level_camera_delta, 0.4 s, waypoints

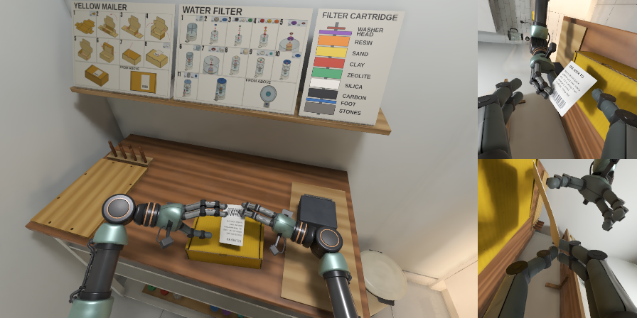R 19 535 375, -90 -3 43, -14 -92 -36, 0, tips 0 -6 145, 12 7 146, -12 6 146. L -69 518 320, 92 38 9, -38 93 -4, 109, tips 0 64 145, 12 -63 147, -12 -63 147. Base. Head 0 41. Camera 1563, 0 66 75, 100 0 0

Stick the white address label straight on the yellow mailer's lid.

R498511500501497501501t500507497i500495498m500493497 L517502499500500500501t500500500i500500500m500500500 B500500500
